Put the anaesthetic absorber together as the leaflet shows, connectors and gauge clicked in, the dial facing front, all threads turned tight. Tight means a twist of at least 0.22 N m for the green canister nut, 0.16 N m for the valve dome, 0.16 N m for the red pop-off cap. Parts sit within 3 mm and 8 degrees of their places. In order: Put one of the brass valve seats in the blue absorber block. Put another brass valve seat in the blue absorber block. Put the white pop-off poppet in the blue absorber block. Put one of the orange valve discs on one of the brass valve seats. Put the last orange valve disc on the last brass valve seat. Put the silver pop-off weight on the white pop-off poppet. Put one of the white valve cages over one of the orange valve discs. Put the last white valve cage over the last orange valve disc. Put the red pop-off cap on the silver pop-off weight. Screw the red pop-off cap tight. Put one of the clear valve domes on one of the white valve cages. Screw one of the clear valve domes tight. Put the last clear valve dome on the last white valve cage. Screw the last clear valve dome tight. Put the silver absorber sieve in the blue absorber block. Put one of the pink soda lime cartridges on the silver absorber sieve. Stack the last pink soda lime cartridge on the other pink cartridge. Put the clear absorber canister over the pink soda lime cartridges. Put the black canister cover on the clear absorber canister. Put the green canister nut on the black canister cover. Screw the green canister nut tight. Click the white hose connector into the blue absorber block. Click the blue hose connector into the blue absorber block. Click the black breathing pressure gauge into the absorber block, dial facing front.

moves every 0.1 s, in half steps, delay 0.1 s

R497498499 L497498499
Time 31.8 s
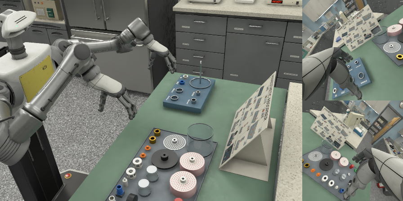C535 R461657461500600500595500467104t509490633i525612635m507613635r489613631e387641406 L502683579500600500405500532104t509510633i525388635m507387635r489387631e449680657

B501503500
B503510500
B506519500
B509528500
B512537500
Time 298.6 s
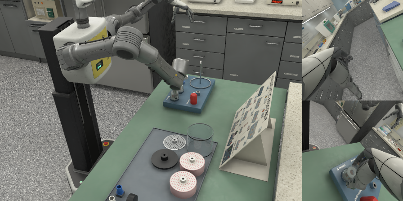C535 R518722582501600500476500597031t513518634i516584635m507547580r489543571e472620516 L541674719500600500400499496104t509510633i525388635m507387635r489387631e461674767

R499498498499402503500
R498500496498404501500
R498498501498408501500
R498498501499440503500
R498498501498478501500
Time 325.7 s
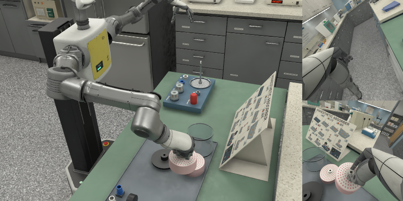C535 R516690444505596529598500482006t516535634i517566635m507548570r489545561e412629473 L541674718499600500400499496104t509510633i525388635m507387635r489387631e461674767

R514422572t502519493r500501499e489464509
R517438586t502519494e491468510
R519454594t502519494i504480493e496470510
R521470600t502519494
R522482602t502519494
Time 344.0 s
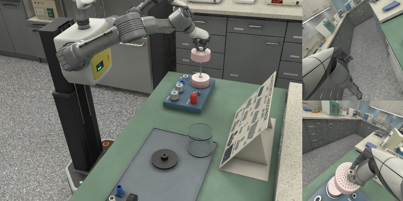C535 R557674613504596529599501484007t516535634i519565636m507549568r488546560e474609532 L541674719499600500400499496104t509510633i525388635m507387635r489387631e461674767

R502522534e523518534
R499524513e515518515
R497514503
hold
hold
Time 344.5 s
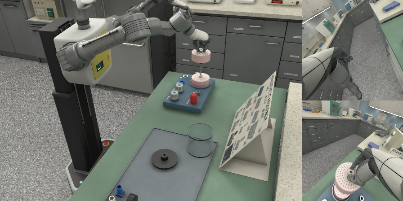C535 R558679618505596529599500483007t516535634i519565636m507549568r488546560e477612536 L541674719499600500400499496104t509510633i525388635m507387635r489387631e461674767

hold
hold
hold
R496498495
hold
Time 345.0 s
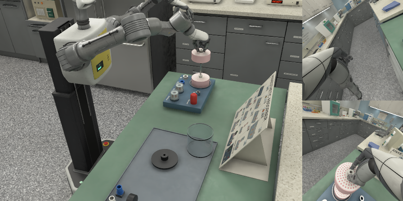C535 R558679618505596529599500483007t516535634i519565636m507549568r488546560e477612536 L541674719499600500400499496104t509510633i525388635m507387635r489387631e461674767

R496496495
hold
Rt505519494
hold
R497500499t505519494
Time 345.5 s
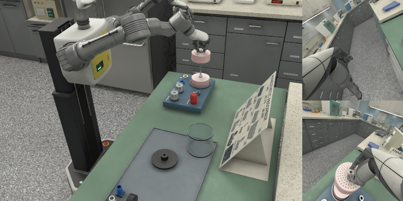C535 R558679618505596529599500483007t516535634i519565636m507549568r488546560e477612536 L541674719499600500400499496104t509510633i525388635m507387635r489387631e461674767

R498504496t505519494
R500506496t505519494
R498506496t505519494
R497506497500502500500t506519494
R495506498t506519494
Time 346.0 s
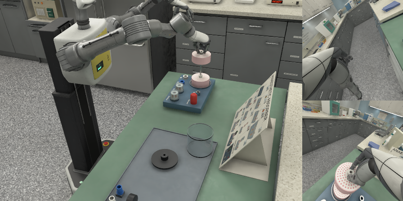C535 R558682617505596529598500483007t516534634i519565636m507549568r488546560e478614536 L541674719499600500400499496104t509510633i525388635m507387635r489387631e461674767

R496506500t506519494
R497506499t506519494
R497506497t506519494
R497506497t506519494
R497506499t506519494
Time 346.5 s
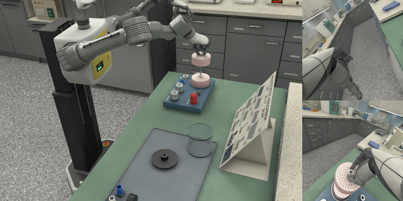C535 R558684617505596529598500482007t516534634i519565636m507549568r488546560e478616535 L541674719499600500400499496104t509510633i525388635m507387635r489387631e461674767

R497506499t506519494
R496506500t506519494
R496506500t507519494
R497506497t507519494
R497504497t507519494
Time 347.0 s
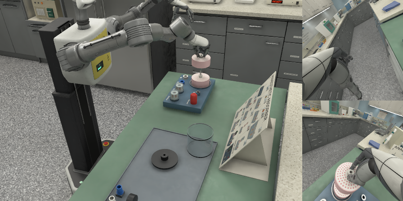C535 R558687617505596529598500482007t516534634i519565636m507549568r488546560e479618535 L541674719499600500400499496104t509510633i525388635m507387635r489387631e461674767

Rt507519494
R496498500t507519493
Rt507519493
Rt507519494
R497502497t507519494
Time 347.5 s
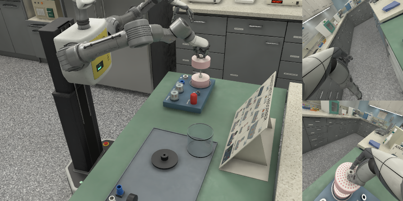C535 R558688617505596529598500482006t516535634i519566636m507549568r488546560e479618535 L541674719499600500400499496104t509510633i525388635m507387635r489387631e461674767

R497524497t507519494
R497548499t507519494e514532503
R497556499t508519494e515536504
R497554497t508519494e514538503
R497544499t508519493i501480492e512534502
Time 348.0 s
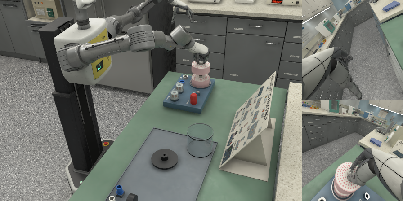C535 R558700617505596529598500482007t516534634i519565636m507549568r488546560e482625535 L541674719499600500400499496104t509510633i525388635m507387635r489387631e461674767

R497536499t508520493e512534502
R497528497t508520493e509528501
R497520497t508520494i503481493e505518502
R497508497t508519494e503510503
Rt508520494e502502504
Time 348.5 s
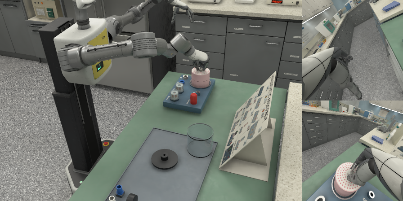C535 R558708617505596529598500482007t516534634i517565636m507549568r488546560e484631535 L541674719499600500400499496104t509510633i525388635m507387635r489387631e461674767

Rt508520493
Rt508520493
R497498499t506515495i502486495
R497498499500498500500t502505499i500495499
R497496497500496500500t500499500i500501500
R497498497500498500500
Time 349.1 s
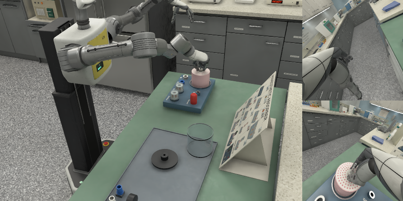C535 R558708617505596529599500484009t516533634i516566636m507549568r488546560e484631535 L541674719499600500400499496104t509510633i525388635m507387635r489387631e461674767

R497498499500502500500t500499500
Ri500501500
R497498499500498500500t500498500i500503500
R497498497500500500500t499496499i499506499m500499503r500499503
R497496497t499496500i499504500m500498505r500499506
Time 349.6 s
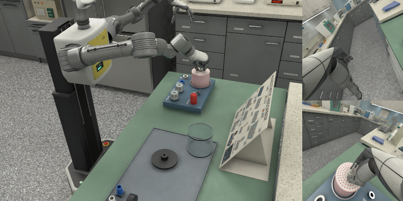C535 R558708617505596529599500483013t515530634i517570636m507549568r488546560e484631535 L541674719499600500400499496104t509510633i525388635m507387635r489387631e461674767

R495482493t500498500i500502500m500499508r500499507
R495466483500502500500t500501501m500500505r501499506
R491466454498504501500t500502500m500500503r501499505
R486476426496506500500m500500502r501499504e475474456
R483484405494506501500m500500502e469474448
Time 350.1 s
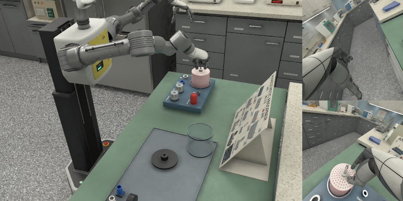C535 R557702608506596527598500480014t515529634i517572636m507547576r489544570e480626528 L541674719499600499400499496104t509510633i525388635m507387635r489387631e461674767

R482488397493506503500m500500502e465478443
R483494394493508503500m500500502e463482444
R483496394492508501500m500500502e462486447
R484496396492506501500m500500502e461488449
R483496394493508503500m500500502e459490450
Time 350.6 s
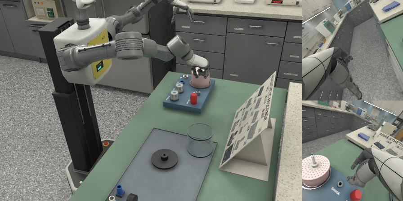C535 R553700579506598520596499474014t515530634i517572636m507547579r490544571e468621511 L541674719499600499400499496104t509510633i525388635m507387635r489387631e461674767

R481498395493508503500e459492455
R481500395493508503500e460494458
R484498396493508503500e459494459
R484498396493506503500e460496463
R483498394491506504500e459496465
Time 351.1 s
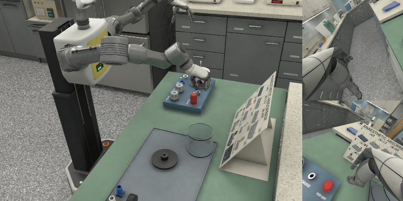C535 R548700550505599514594500467014t515530634i517572636m507547580r490544571e455619498 L541674719499600500400499496104t509510633i525388635m507387635r489387631e461674767

R483498394493508503500e460496467
R483498394493508503500e461498469
R484498396492508501500e462500473
R484500396492508501500e463502474
R484502396493508503500e466504477
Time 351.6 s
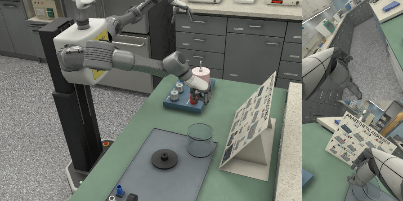C535 R544700521503600506592500460014t515530634i517572636m507547580r490544571e443618489 L541674719499600500400499496104t509510633i525388635m507387635r489387631e461674767

R484506402493508503500e472504481
R484508411493506503500
R487510423494506502500
R489516437496506502500
R492520460
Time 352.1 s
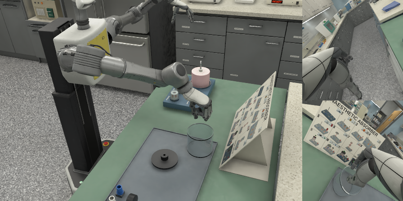C535 R540703498500600502589500455014t515530634i517572636m507547580r490544571e436621484 L541674719499600500400499496104t509510633i525388635m507387635r489387631e461674767

R495522478498502501500
R496514491
R497504497497500499500
hold
hold
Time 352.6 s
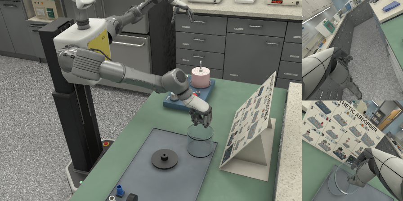C535 R540707495500600500589500454014t515530634i517572636m507547580r490544571e436623483 L541674719499600500400499496104t509510633i525388635m507387635r489387631e461674767

hold
hold
R500500500
hold
R498498501
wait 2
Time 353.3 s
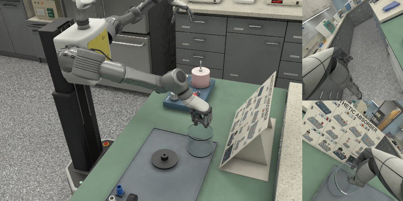C535 R540707495500600500589500454014t515530634i517572636m507547580r490544571e436623484 L541674719499600500400499496104t509510633i525388635m507387635r489387631e461674767

hold
Rt500498501i499504500m499501501
Rt497482502i500520499m499503510r499500506
Rt493458498i502547491m497528535r498510529
Rt492444487i507560480m497571539r496549549
Rt494452481m498587520r498589534
Rt497470482i506522487m502565499r501587508
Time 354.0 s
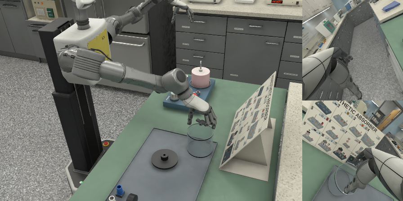C535 R540707495500600500589500454104t508481630i520626624m504592622r487569614e436623484 L541674719499600500400499496104t509510633i525388635m507387635r489387631e461674767

Rt499486489i503510492m503527493r502553488
Rm502511494r502518490
Rt500498498r501506496
R497510499t500504503i500495505m500499503r500497504
R497526497t501508506i500491509m500492508r500492508
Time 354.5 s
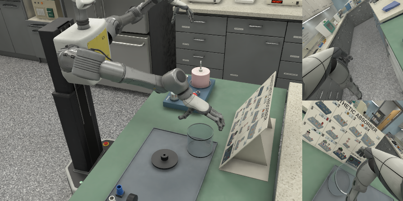C535 R540707495500600500589500454104t506461615i525642612m506642613r489642609e437623483 L541674719499600500400499496104t509510633i525388635m507387635r489387631e461674767

R497536497501500502500t501510510i500488511m500489511r500488511e516516502
R497538497t501511509i500488510m500489510r500488510e516516502
R497530499t501511506i500488509m500489509r500489509e511518500
R497524497t501510503i500494504m500494504r500494504e508518499
R497516499i500494503m500494503r500494504e506512499
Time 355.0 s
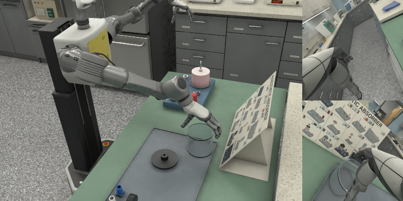C535 R540716495499600500589501454104t507476627i525625628m506626628r489626624e439628483 L541674719499600500400499496104t509510633i525388635m507387635r489387631e461674767

Rt499499501i500498501m500499500e504506500
R497500499t498497499i500495502m500498500
Rt498506502i500491503m500495501
Rt500502500i500499501m500497502
Rt501512505i500501501m500499502r500496502
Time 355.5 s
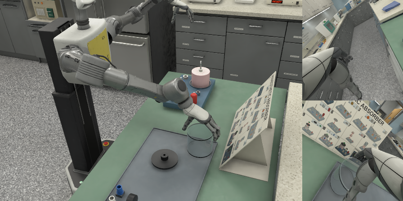C535 R540717495499600500589501454104t508482630i524616631m506620629r489621627e439628483 L541674719499600500400499496104t509510633i525388635m507387635r489387631e461674767

Rt501506503i500501501m500498503r500495503
Rt500497497i500496503m500497503r500495503
Ri500494503m500495503r500495503
Ri500497502m500495503r500495502
Rt499489495i500498500m500494502r500494501
